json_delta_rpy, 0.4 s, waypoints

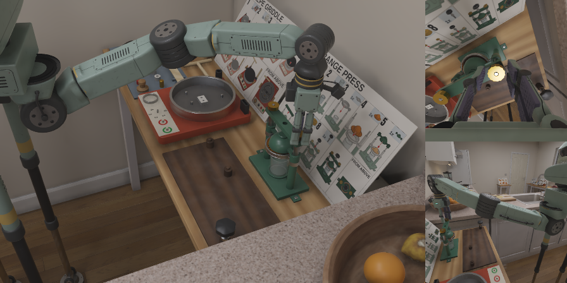R 860 -137 211, 0 0 -100, -20 -98 0, 41. Base. Camera 529 -994 947, 10 75 -65, 99 -12 1

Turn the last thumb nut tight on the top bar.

{"arm": {"position": {"x": 0.0, "y": 0.0, "z": -0.8}, "rotation": {"roll": 0.0, "pitch": 0.3, "yaw": 48.0}}, "base": {"forward": 0.1, "left": 0.0, "turn_left": 0.0}}
